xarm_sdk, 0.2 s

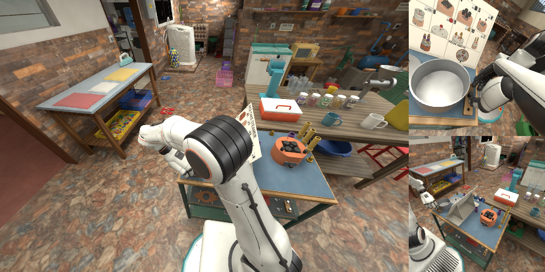R 410 290 80, 12 -9 -99, -30 -95 5, 29, tips 21 42 177, 33 92 178, 9 92 178, -14 57 94, -31 55 85. Base. Camera 21 168 730, 70 9 -70, 13 -99 0
arm.set_servo_cartesian([410.2, 290.1, 79.9, 177.2, -8.4, -17.3])
arm.set_gripper_position(182)
arm.move_thumb(21.4, 41.8, 176.8)
arm.move_index(33.4, 92.4, 177.8)
arm.move_middle(8.8, 92.1, 177.7)
arm.move_ring(-13.9, 57.2, 94.2)
arm.move_little(-30.6, 55.4, 85.0)
base.move(0.0, 0.0, 0.0)

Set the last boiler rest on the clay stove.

arm.set_servo_cartesian([411.0, 288.2, 57.1, 177.5, -8.0, -17.3])
arm.set_gripper_position(138)
arm.move_thumb(21.4, 45.8, 176.8)
arm.move_index(33.4, 88.4, 177.8)
arm.move_middle(8.8, 88.1, 177.7)
arm.move_little(-30.3, 55.4, 85.1)
base.move(0.0, 0.2, 0.0)
